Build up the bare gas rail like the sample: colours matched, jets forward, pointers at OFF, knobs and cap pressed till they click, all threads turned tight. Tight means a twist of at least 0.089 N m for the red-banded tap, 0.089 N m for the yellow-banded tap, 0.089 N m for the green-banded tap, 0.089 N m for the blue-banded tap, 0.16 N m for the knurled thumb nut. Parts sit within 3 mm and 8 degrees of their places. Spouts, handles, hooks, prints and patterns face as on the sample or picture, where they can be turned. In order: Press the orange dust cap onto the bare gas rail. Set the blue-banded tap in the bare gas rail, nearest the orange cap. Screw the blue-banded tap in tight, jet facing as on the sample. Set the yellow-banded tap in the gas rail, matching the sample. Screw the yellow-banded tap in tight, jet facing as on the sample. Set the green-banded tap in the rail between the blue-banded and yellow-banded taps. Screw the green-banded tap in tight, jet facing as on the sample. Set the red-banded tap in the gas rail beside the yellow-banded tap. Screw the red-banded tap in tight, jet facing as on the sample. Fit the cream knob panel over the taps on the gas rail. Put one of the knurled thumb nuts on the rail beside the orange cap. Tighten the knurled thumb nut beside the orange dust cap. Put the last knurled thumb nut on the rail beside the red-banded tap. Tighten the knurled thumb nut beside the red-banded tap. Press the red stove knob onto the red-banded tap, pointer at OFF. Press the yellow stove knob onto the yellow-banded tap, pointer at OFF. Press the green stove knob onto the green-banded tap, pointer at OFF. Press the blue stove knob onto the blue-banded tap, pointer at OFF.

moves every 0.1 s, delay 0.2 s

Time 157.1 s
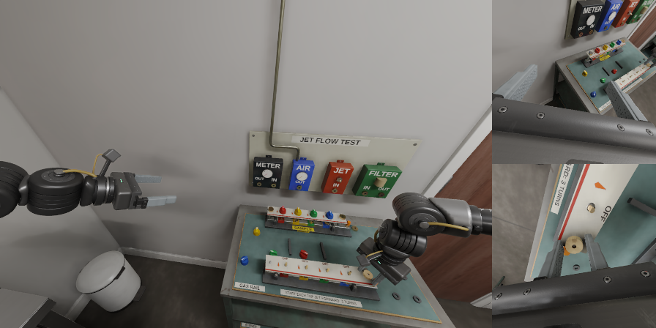C534 R598654313501600500449500586035e645560285 L438585344566549557566499425110e351581271

R500501500500502500500
R500501500500513500494
R500501500500527500500
R500501500500543501500
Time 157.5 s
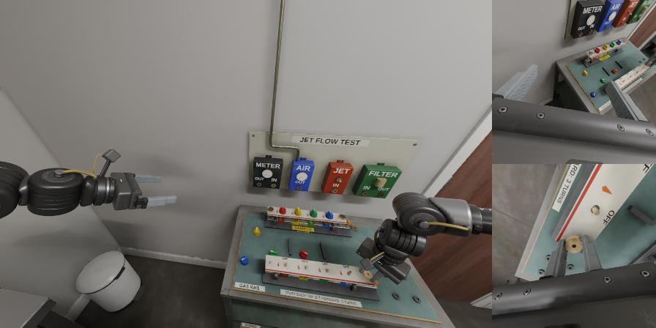C534 R598654313501600500442500582024e645559286 L438585344566549557566499425110e351581271

R500501500500553501500e500499501
R500501500500558500500
R500501500500560500500
R500501500500560500500
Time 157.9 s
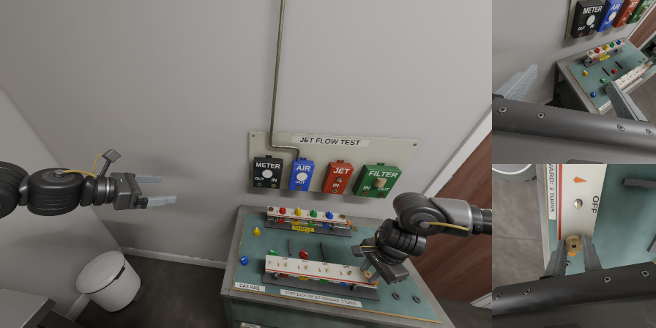C534 R598654313500600500492500600024e645560285 L438585344566549557566499425110e351581271

R500501500500561500500
R500501500500560500500e500499500 Le500500501
R500501500500560500500
R500501500500559500500
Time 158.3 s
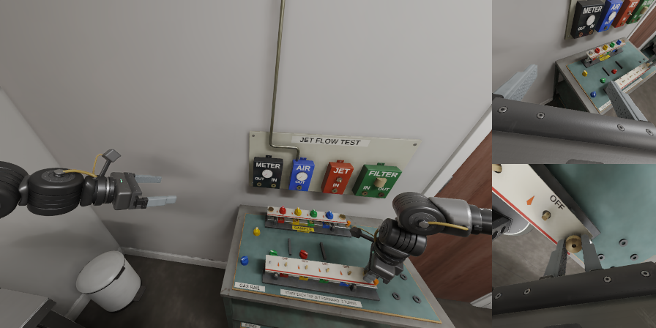C534 R598654313500600500561500579024e645560285 L438585344566549557566499425110e351581271

R500501500500559500500
R500501500500560500500e501499500
R500501500500560500500
R500501500500560500500
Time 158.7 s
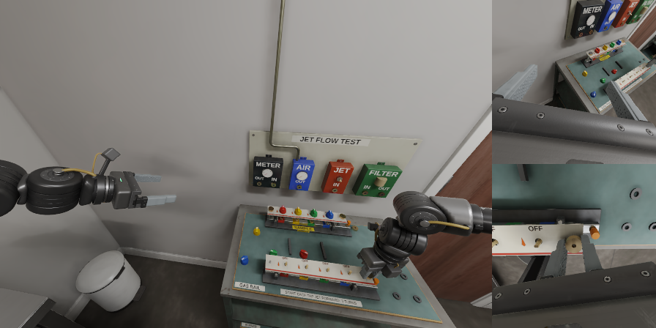C534 R598653313500600500600500508024e645559285 L438584344566549557566499425110e351580271

R500501500500559500500
R500501500500559500500e501500500
R500501500500559500500
R500501500500559500500
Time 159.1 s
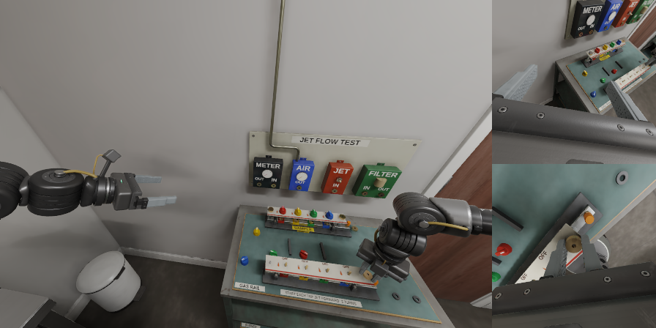C534 R598654313500600500565500424024e645560285 L438585344566549557566499425110e351581271

R500501500500559500500
R500501500500560500500e500499501
R500501500500559500500
R500501500500559500500
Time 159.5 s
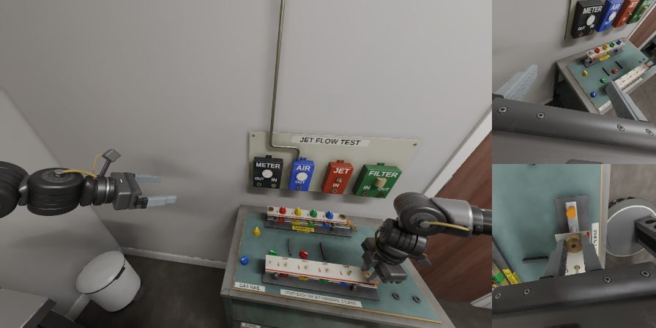C534 R598654313500600500487500401024e645561285 L438585344566549557566499425110e351581271

R500501500500559500500
R500501500500559500500e500500502
R500501500500557500500
R500501500500549500500
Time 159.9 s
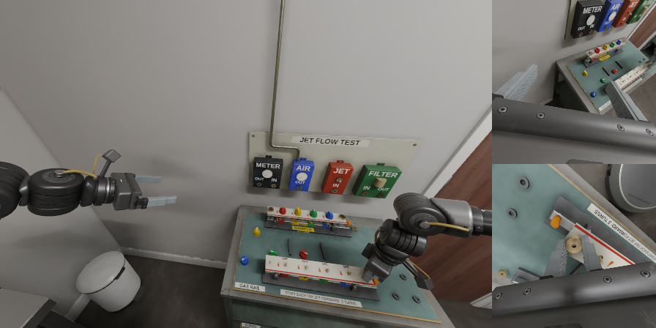C534 R598654313500600500418500443024e645561285 L438585344566549557566499425110e351581271

R500501500500539500500
R500501500500522500500
hold
hold
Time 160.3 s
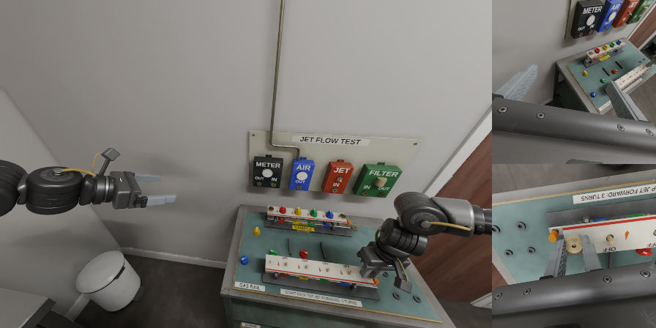C534 R598653313500600500400500510024e645560285 L438584344566549558566499425110e351580271

hold
R500501500500500500511
hold
hold
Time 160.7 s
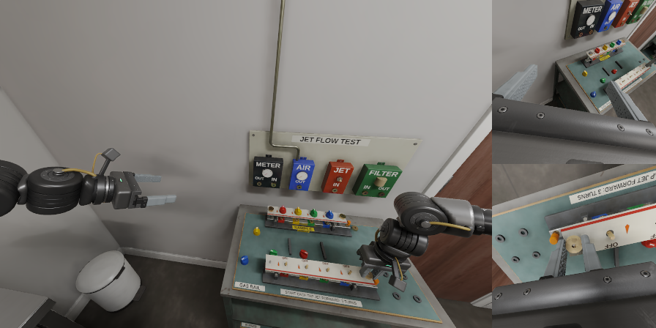C534 R598653313500600500401500517024e645560285 L438584344566549557566499425110e351580271

hold
R500499500500492500500
R500499500500480500500
R500500500500465500500e499497502
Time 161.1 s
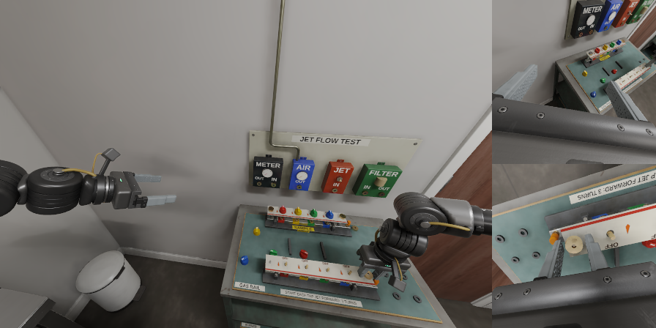C534 R598654313500600500401500516035e645560285 L438584344566549557566499425110e351580271

R500500500500452500500
R500500500500444500500
R500500499500441500500
R500500499500440500500
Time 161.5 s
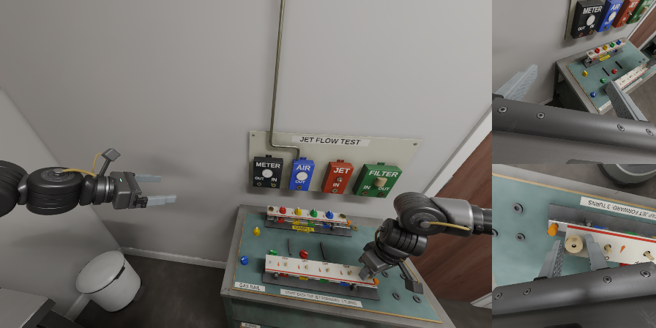C534 R598654313500600500407500463035e645560285 L438584344566549557566499425110e351580271

R500499500500441500500e500498501
R500500500500441500500
R500500501501441500500
R500500500500441500500
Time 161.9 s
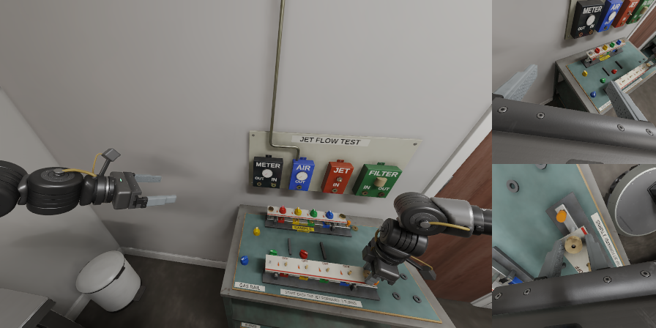C534 R598654313500600500465500406035e645560285 L438584344566549557566499425110e351580271

R500500500500441500500e499498503
R500500500500441500500
R500500500501440500500
R500500499500441500500
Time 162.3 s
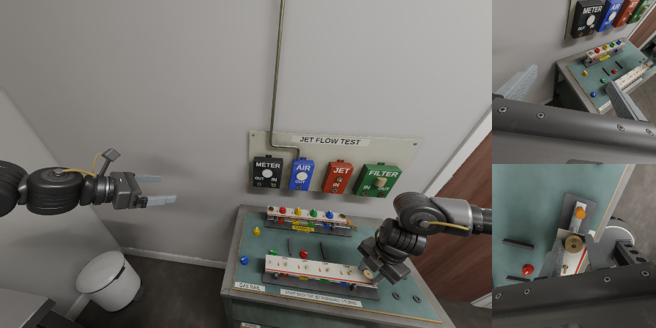C534 R598654313500600499536500407035e645560285 L438584344566549557566499425110e351580271

R500500499500441500500e500499501
R500500500500441500500
R500499500500441500500
R500500500500441500500
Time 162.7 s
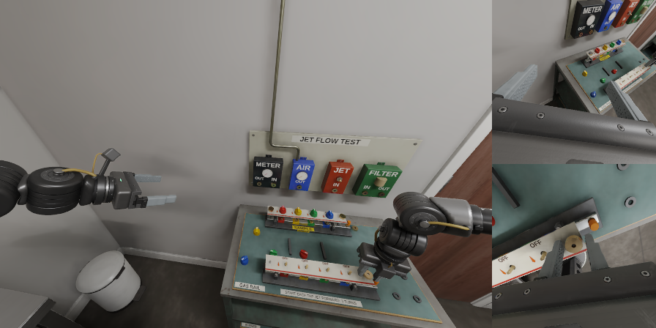C534 R598654313500600499594500465035e645560285 L438584344566549557566499425110e351580271

R500500500500441500500e499498502
R500500500500441500500
R500499500500440500500
R500500500500440500500
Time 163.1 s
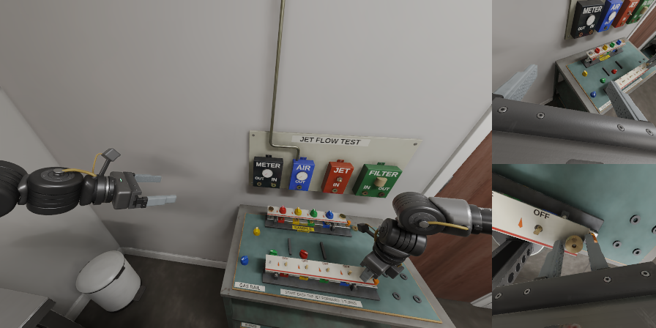C534 R598654313500600500584500555035e645560286 L438584344566549557566499425110e351580271

R500500500500441500500e500499501
R500500500500441500500
R500500500500441500500
R500500500500446500500
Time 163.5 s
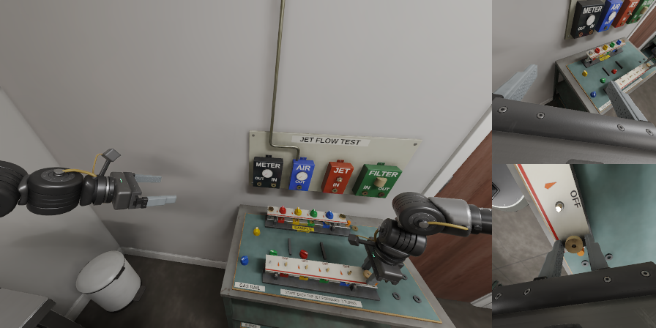C534 R598654313501600500515500599035e645560286 L438585344566549557566499425110e351580271

R500500500500456500500e500499501
R500500500500470500485
R500500500500486500500
hold
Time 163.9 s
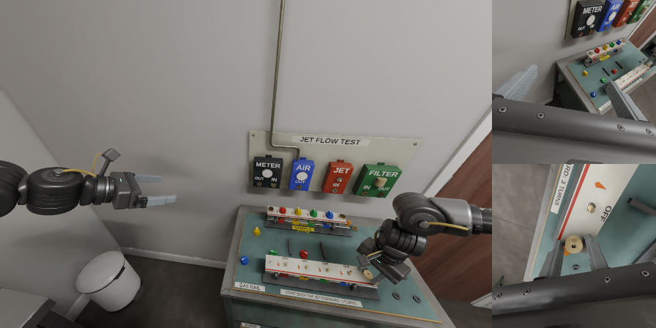C534 R598654313501600500448500585035e645559286 L438584344566549557566499425110e351580271

hold
hold
hold
R500499500500507500494
R500499500500519500500
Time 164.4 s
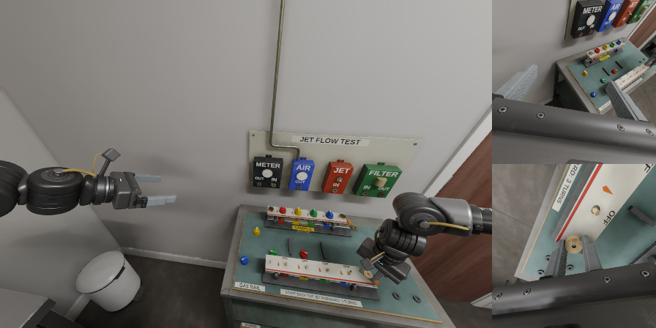C534 R598654313501600500442500582024e645559286 L438584344566549557566499425110e351580271

R500499500500534500500
R500500500500546500500
R500500500500554500500e500498500 Le500501500
R500500500500556500500
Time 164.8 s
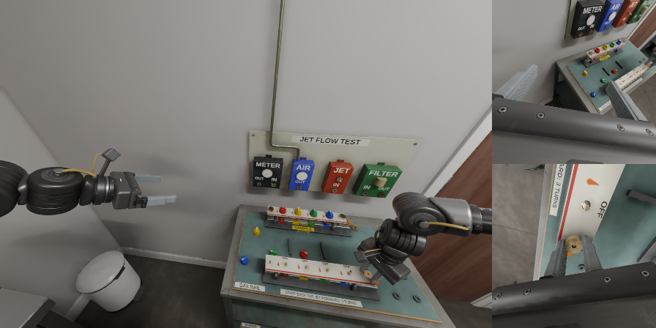C534 R598654313501600500472500596024e645559286 L438584344566549557566499425110e351580271

R500500500500556500500
R500500500500557500500
R500500500500557500500e500498500 Le500500500
R500500500500556500500
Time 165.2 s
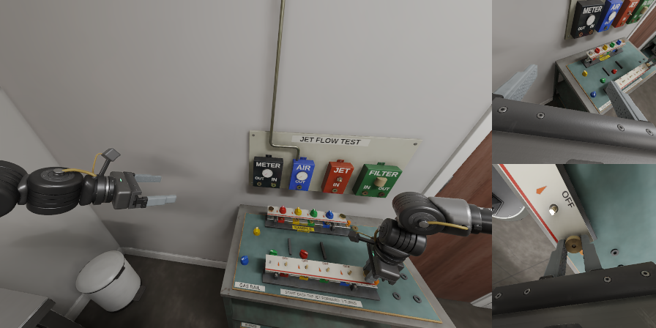C534 R598654313501600500549500587024e645559286 L438584344566549557566499425110e351580271

R500500500500557500500
R500500500500557500500
R500500500500557500500
R500500500501557500500e501499500
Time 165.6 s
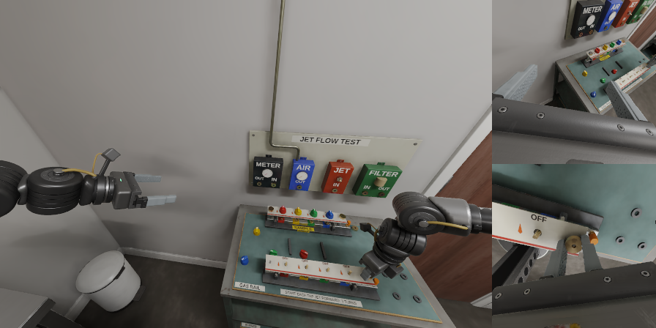C534 R598654313500600499597500526024e645559286 L438584344566549557566499425110e352580271

R500500500501557500500
R500499500500557500500
R500499500500557500500
R500499500500556500500
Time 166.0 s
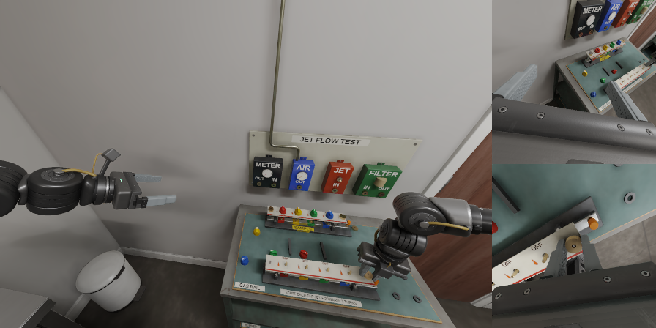C534 R598654313500600500586500448024e645559285 L438584344566549557566499425110e352581271

R500499500500556500500e501498500
R500499500500557500500
R500499500500557500500
R500499500500557500500
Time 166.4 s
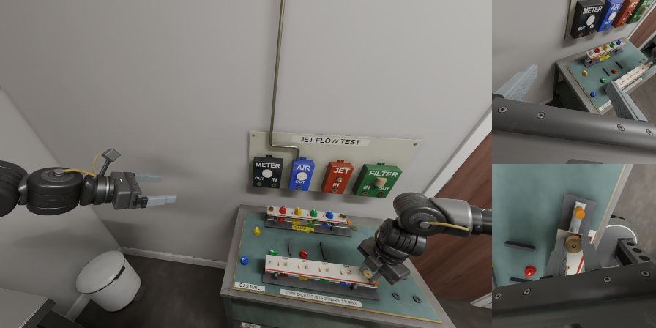C534 R598654313500600500523500403024e645560285 L438585344566549557566499425110e351581271

R500499500500557500500e500499501
R500499500500558500500
R500500500500559500500
R500500500500560500500
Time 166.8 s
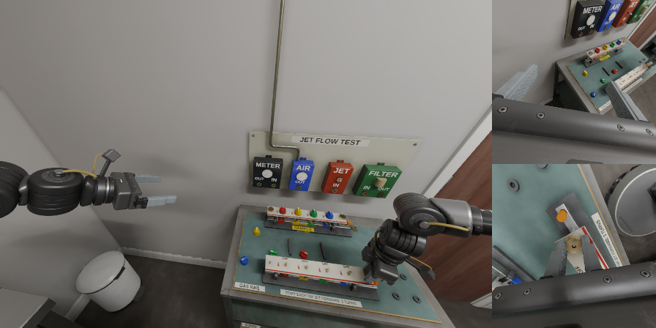C534 R598654313500600500448500415025e645560285 L438585344566549557566499425110e351581271

R500500500500554500500
R500500499500545500500e500498501
R500500500500530500500
R500500500500515500500
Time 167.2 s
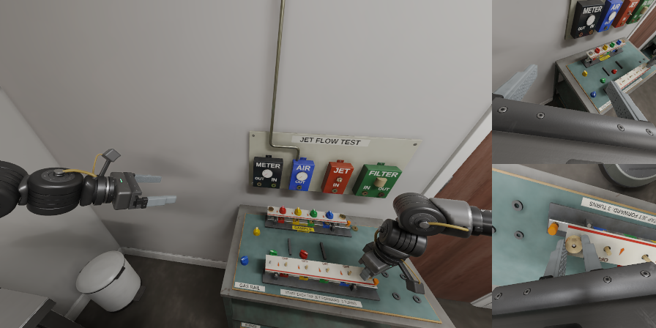C534 R598654313500600500405500468024e645561285 L438585344566549557566499425110e351581271

hold
hold
R500500499500502500510
hold
hold
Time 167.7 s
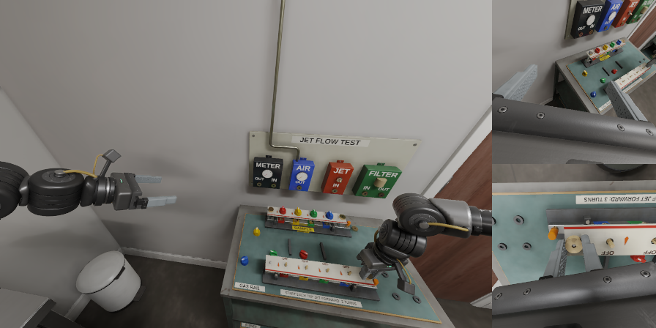C534 R598655313500600500400500493025e645561285 L438585344566549557566499425110e351581271

hold
R500498501
R501492502
R503485506500500500497
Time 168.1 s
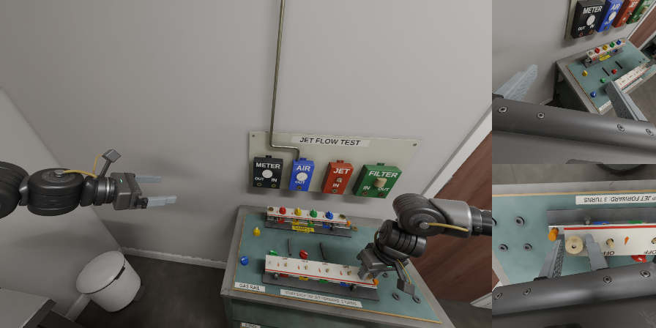C534 R598655313500600500400500494035e645561285 L438585344566549557566499425110e351581271

R510486520501501500500
R518492536503502500500
R525500550505503500500
R529504557507504500500
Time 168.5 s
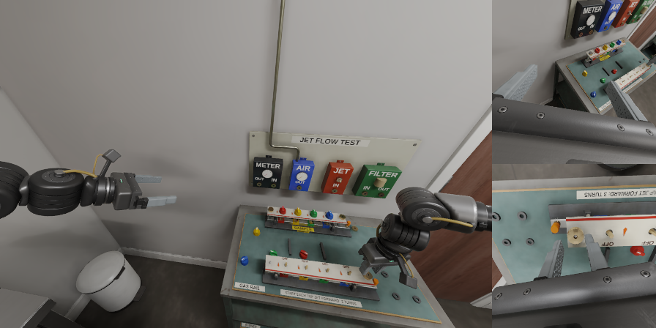C534 R600650317500600501400500495033e645559284 L438585344566549557566499425110e352581271

R531506560508505500500e494499511 Le499500500
R531506561509505500500e493499514
R531505561509505499500e489501519
R531506560509505499500e488503521
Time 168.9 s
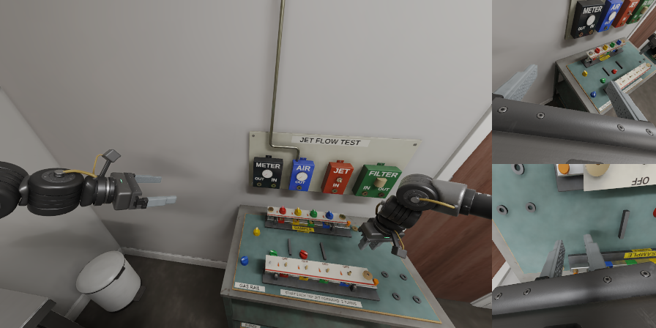C534 R611651338500600509400500500032e644559287 L438585344566549558566499425110e351581271

R528509556508505499500
R525515548507504499500
R518526535505503499500
R512535522
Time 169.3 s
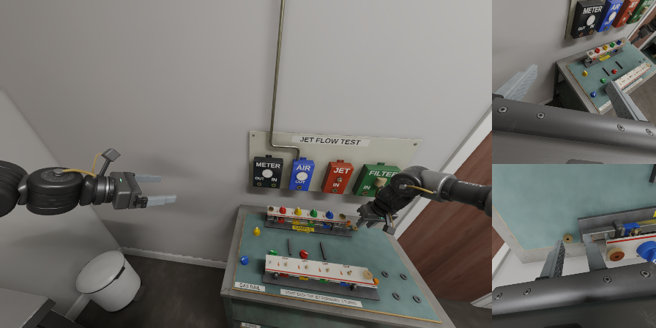C534 R623653362501598520400500507032e639559296 L438584344566549558566499425110e351580271

R505534510
R501526503
R499514499
hold
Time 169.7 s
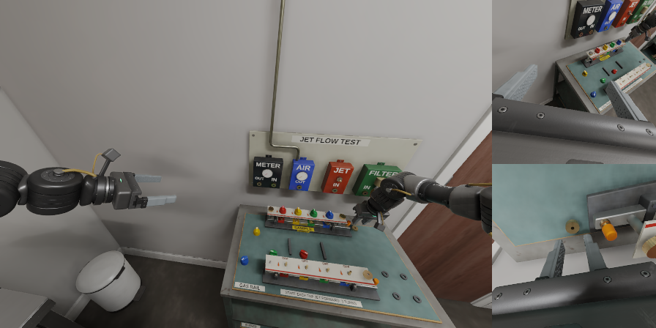C534 R629665373502597523400500510032e632567303 L438585344566549557566499425110e351580271

R500500499
hold
R500501500
R500507500
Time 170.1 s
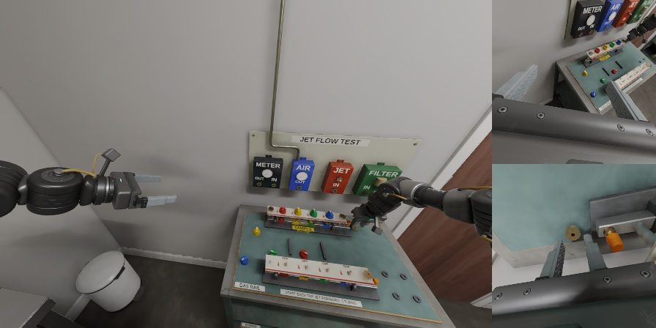C534 R629669373503597524400500510032e632569304 L438584344566549557566499425110e351580271

R500513500501500500500
R500516500
R500513500
R500509500
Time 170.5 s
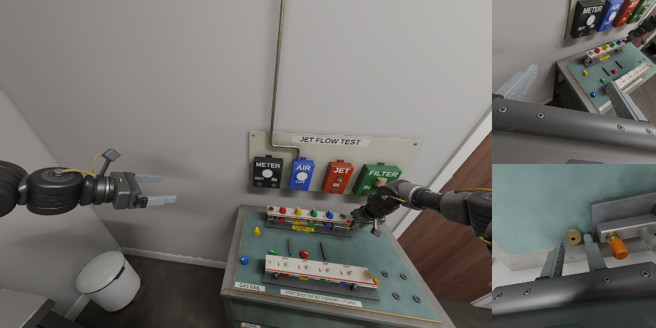C534 R629672373503597525400500510032e631570304 L438585344566549557566499425110e351580271

R500505500500500500485
hold
hold
R500500500
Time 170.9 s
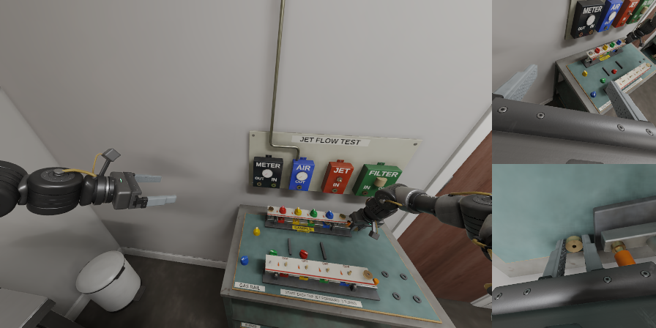C534 R629676373503597525400500510026e630573305 L438585344566549557566499425110e351580271

R500499500
R500492500e501491501
R500482500e504486499
R500467500
R498456498
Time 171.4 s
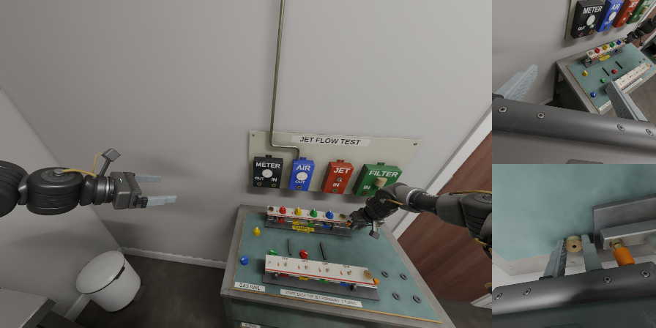C534 R629674373503597525400500510025e630572305 L438585344566549557566499425110e351580271

R491452494500499500500
R482457488499497500500
R468470479499494500500
R455484472499491500500e510489487
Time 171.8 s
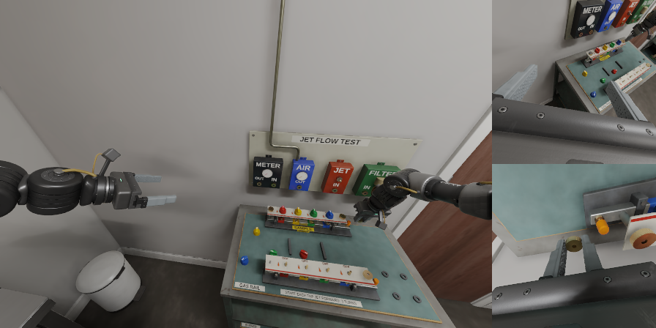C534 R627659372503597525400500510025e635563301 L438584344566549557566499425110e351580271

R448493466500488500500e506494491
R445496464500486501500e503496496
R444497464499486501500
R444497464499486500500
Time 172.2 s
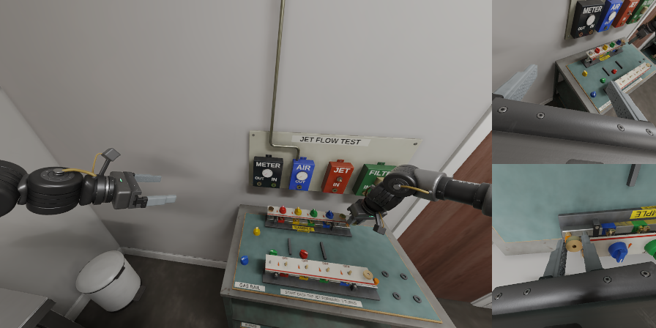C534 R611650362500597525400501498025e639558296 L438584344566549557566499425110e351580271

R444498464499486500500
R444498464499486500500
R443497467499486501500e481497524
R441497470500485501500e474496531
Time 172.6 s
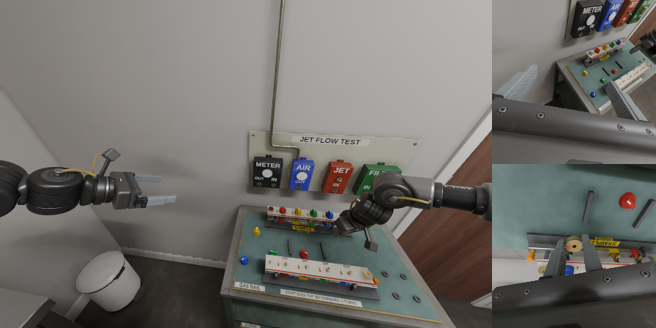C534 R586649346495597524403501476025e637558297 L438584344566549557566499425110e351580271

R439496476500486500500e463495538
R437496481499486500500e454497543
R436496484499486500500e447496543 Le501503501
R436496485500486500500e444496538
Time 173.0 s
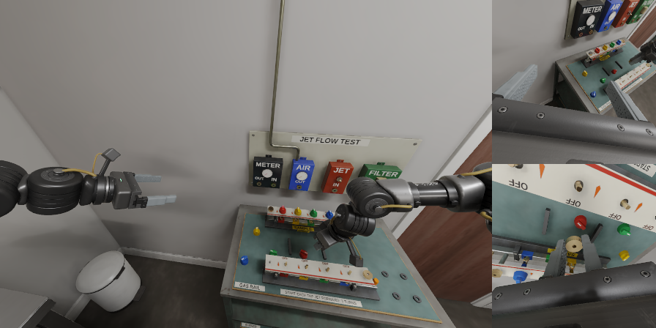C534 R565647336490597523409501460025e627556310 L438584344566549558566499425110e351580271

R437496485500487500500e438496536
R438495486500488500500e435494531
R443497487500492501500
R453503488500495500500
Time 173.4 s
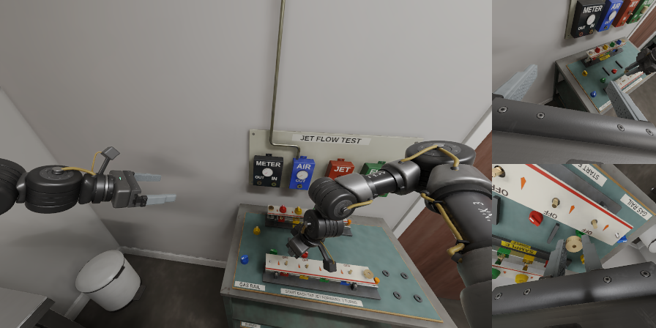C534 R539645329487597520418501443025e603554326 L438584344566549557566499425110e352580271

R469508493
R487513497
R497511499
hold
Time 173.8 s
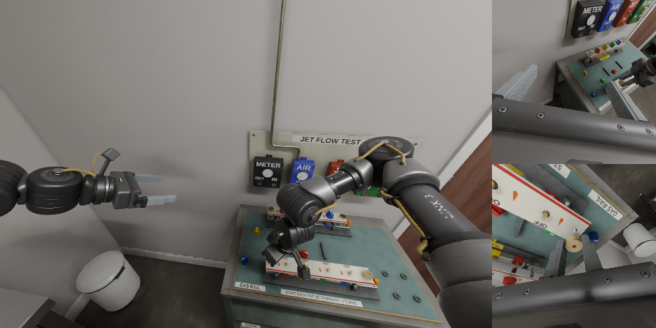C534 R519647325485597519424501436025e581555334 L438584344566549557566499425110e352581271

hold
hold
R500503500
R501507500499500501500
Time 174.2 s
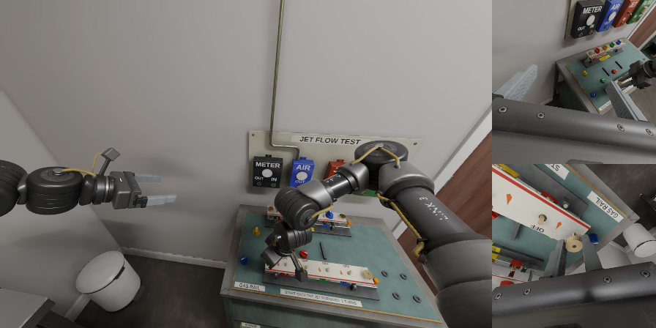C534 R518649325485597519423501436025e579558335 L438584344566549557566499425110e351581271

R501508500
R501506500
R500505500
R500504500
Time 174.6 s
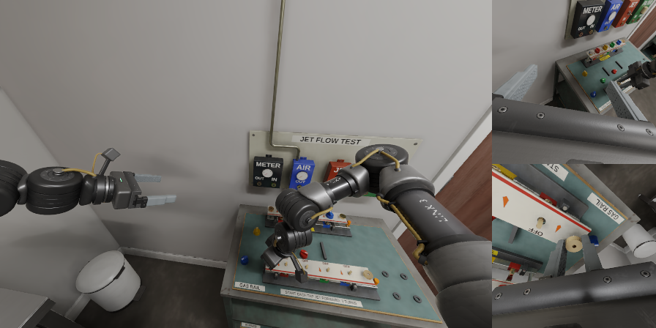C534 R518652325484597518424499436025e581560334 L438584344566549557566499425110e351581271

hold
hold
hold
R500502500500505500500
R500502500500510500500
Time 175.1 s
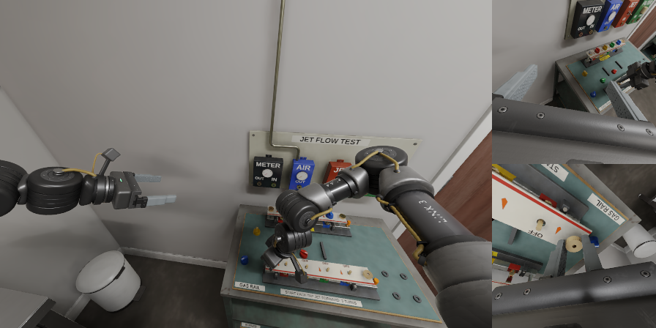C534 R519652325484597518423499436025e581561335 L438584344566549558566499425110e352581271

R500502501500512500500
R500502501500511500510
R500502501500508500500
hold
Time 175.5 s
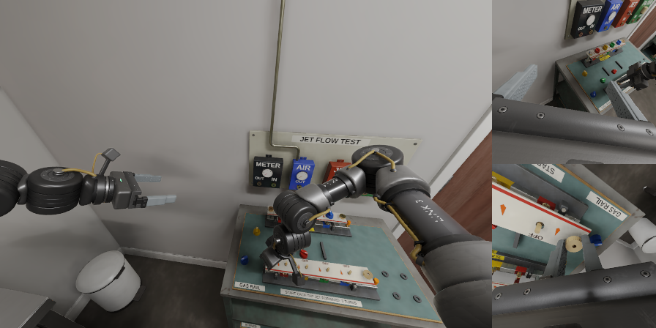C534 R519652325486597520417499444025e579561335 L438584344566549557566499425110e352581271

hold
R500500500500496500500
R499500498499477499500e514501497
R498499497499457498500
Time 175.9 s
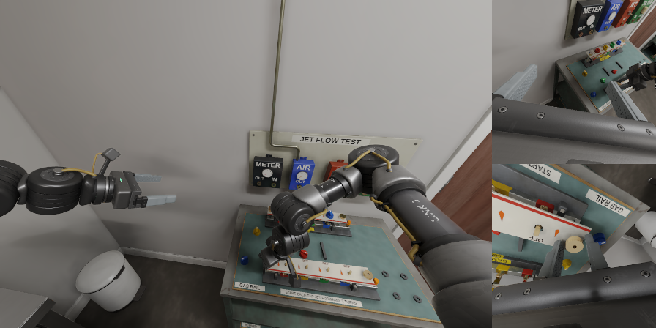C534 R519653325487597521413499450035e577561335 L438584344566549557566499425110e352581271

R498499498499446498500
R499499498499443498500e520498495 Le500500499
R500500498499443498500
R500500498500443498500
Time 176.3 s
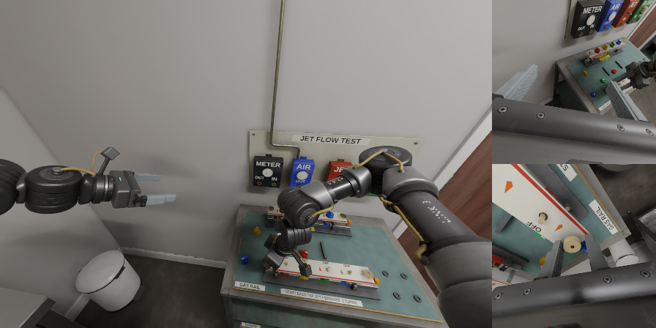C534 R518652324483597514439500421035e584561334 L438583344566549557566499425110e352580272

R500500497500444498500e494493502
R501499498501444498500
R502499499502444498500
R502500499502444498500
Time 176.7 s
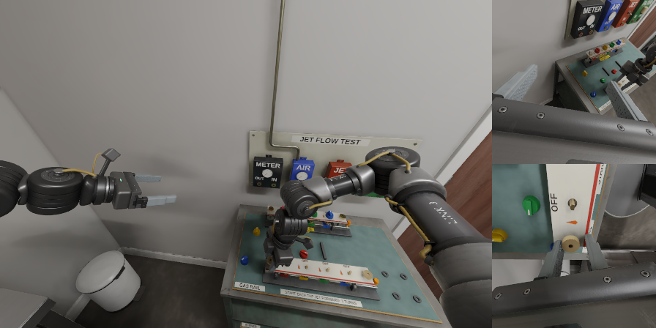C534 R518653323482598495524500403035e586560333 L438584344566549557566499425110e352581271

R502500499502444498500e476487505
R501500500502444498500
R501499500503444499500
R501499501503444500500e476487502
